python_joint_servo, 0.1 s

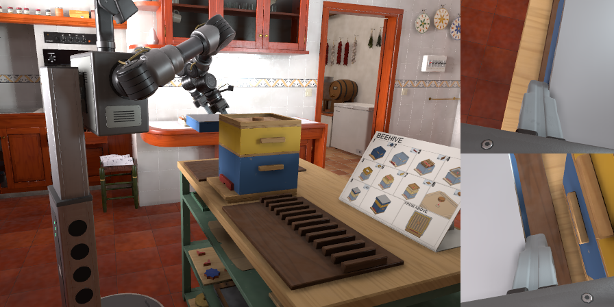R joints 119 -5 -120 102 -71 -6 30, 570 -45 256, 52 -16 -84, -27 -96 2, 0. L joints 111 38 -114 103 -54 -12 -42, 647 242 255, 53 -14 -84, -26 -96 -1, 0. Torso joints 824. Base. Camera -302 -1294 470, 56 80 -23, 82 -57 1
right.servo_j([2.081, -0.094, -2.086, 1.782, -1.232, -0.098, 0.525])
right.gripper.move(0.000)
left.servo_j([1.934, 0.659, -1.994, 1.799, -0.945, -0.206, -0.726])
left.gripper.move(0.000)
torso.move(0.824)
base.move(0.000, 0.000, 0.000)

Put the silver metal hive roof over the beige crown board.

right.servo_j([2.203, -0.070, -2.042, 1.781, -1.231, 0.013, 0.486])
left.servo_j([2.042, 0.646, -1.954, 1.796, -1.018, -0.101, -0.692])
